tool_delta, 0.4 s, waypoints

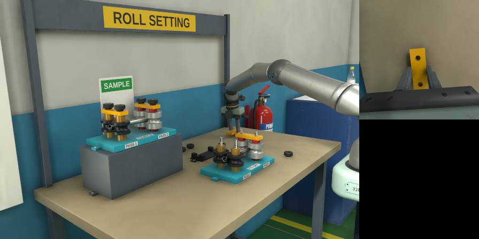R 268 389 1587, 12 98 13, 75 0 -66, 32. Base. Camera 1272, -1 20 98, 100 3 0

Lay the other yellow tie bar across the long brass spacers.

R405560421506496460490 B500500500
